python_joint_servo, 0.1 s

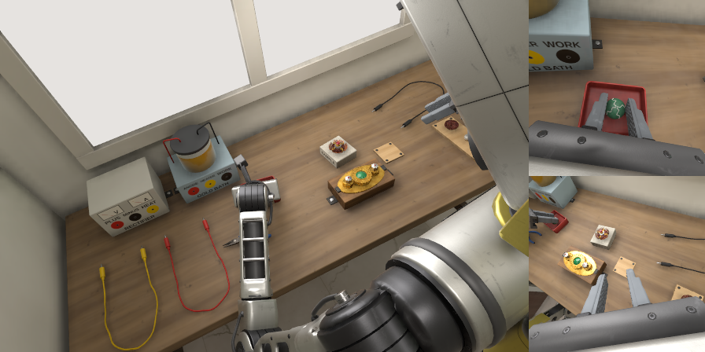R joints 69 94 -70 141 -103 48 19, 376 -249 180, 56 36 -75, 55 -84 0, 31. L joints 21 25 -24 105 -152 68 7, 538 154 31, 63 -27 -72, -39 -92 0, 30. Torso joints 386. Base. Camera 4 308 737, 61 -20 -77, -49 -86 -16
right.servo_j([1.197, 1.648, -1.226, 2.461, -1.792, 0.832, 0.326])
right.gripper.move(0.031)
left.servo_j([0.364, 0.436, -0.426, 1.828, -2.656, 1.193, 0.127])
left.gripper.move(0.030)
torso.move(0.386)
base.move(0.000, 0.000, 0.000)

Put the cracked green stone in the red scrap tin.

left.servo_j([0.354, 0.434, -0.430, 1.814, -2.663, 1.170, 0.123])
left.gripper.move(0.000)
